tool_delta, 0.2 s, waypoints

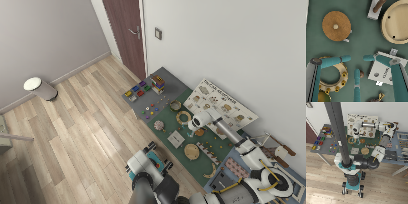R 282 915 200, 0 100 0, -88 0 -48, 37, tips 0 -25 200, 21 13 200, -22 12 200. Base. Camera 1773, 0 89 45, 100 0 0

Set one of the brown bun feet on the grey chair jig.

R494505499500500498501t500501500i500500500m500500500 B500500500
